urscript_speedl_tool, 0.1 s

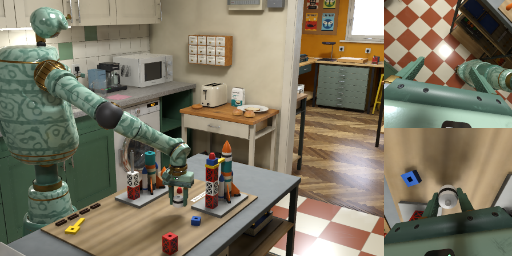R -51 697 1427, 0 100 -1, -96 0 28, 42. L -608 488 2229, 50 87 -4, -8 0 -100, 110. Base. Camera 759, 0 27 96, 100 0 0

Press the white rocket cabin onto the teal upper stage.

speedl(in_tool([-0.115, 0.115, -0.176, 0.03, 0.00, -0.08]), a=5) # right
rq_move(180) # right
speedl(in_tool([0.000, 0.000, 0.000, 0.00, 0.00, 0.00]), a=5) # left
rq_move(0) # left
set_base([0.000, 0.000, 0.00])
